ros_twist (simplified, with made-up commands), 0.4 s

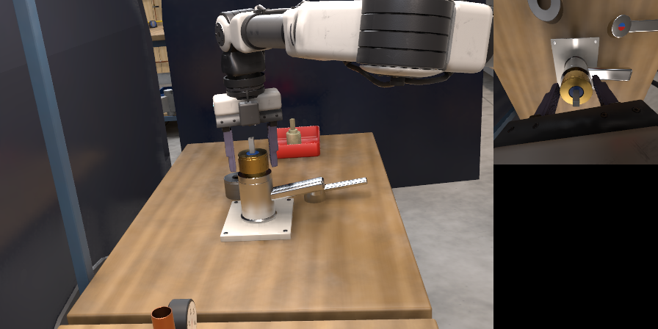R 757 -81 116, 0 0 -100, -97 -23 0, 61. Base. Camera 598 829 431, 17 -93 -33, -98 -15 -10

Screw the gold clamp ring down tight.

twist: {linear: {x: 0.000, y: 0.000, z: -0.001}, angular: {x: 0.00, y: 0.00, z: 0.05}}
gripper: {position: 0.036}
cmd_vel: {linear: {x: 0.000, y: 0.000}, angular: {z: 0.000}}
